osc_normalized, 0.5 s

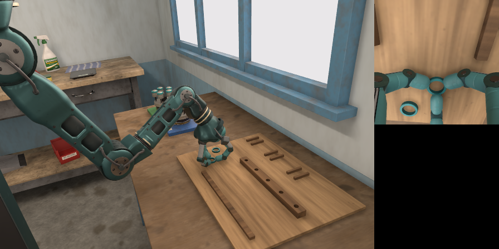R 515 115 8, 0 0 -100, -94 34 0, 24, tips 0 -20 136, 17 10 136, -18 10 136. Base. Camera 286 -580 498, 20 88 -43, 96 -27 -10

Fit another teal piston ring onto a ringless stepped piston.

[-0.003, 0.025, 0.086, 0.000, 0.000, 0.000, 0.88, 0.000, 0.009, -0.003, -0.010, -0.007, -0.006, 0.010, -0.007, -0.006, 0.000, 0.000, 0.000]
